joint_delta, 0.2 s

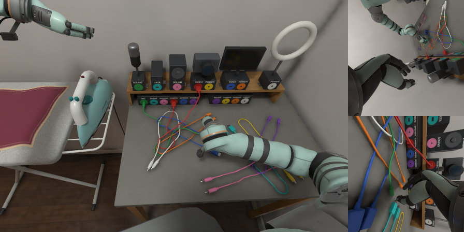R joints 18 51 -42 122 26 -108 76, 421 -319 45, 9 -58 -81, 100 6 7, 12, tips 13 22 105, 13 56 106, 6 37 62. L joints 84 32 -32 46 147 -100 -101, 637 46 380, 53 -66 -53, 78 63 0, 20, tips 13 -23 105, 18 -55 105, 4 -56 105. Torso joints 266. Base. Head -19 46. Camera 121 -27 606, 57 -22 -79, -32 -95 3

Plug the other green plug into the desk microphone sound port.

R499500498497496505500501t500500500i500501500m500500500 L500500500500500500500501t500500500i500500500 B500500500
